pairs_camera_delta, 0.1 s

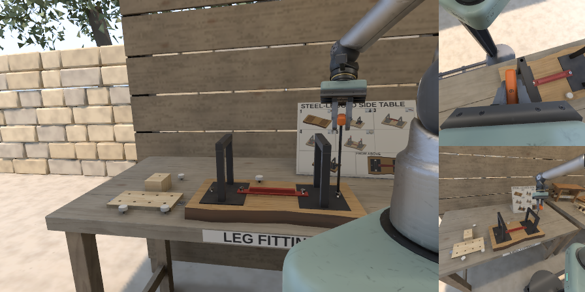R 318 -55 717, -17 95 -27, -91 -5 40, 19. Camera 355, -4 -97 -22

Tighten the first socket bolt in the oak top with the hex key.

position x=-1 y=+1 z=+1 rotation rx=+0.4 ry=+9.2 rz=+2.1 grip=-19
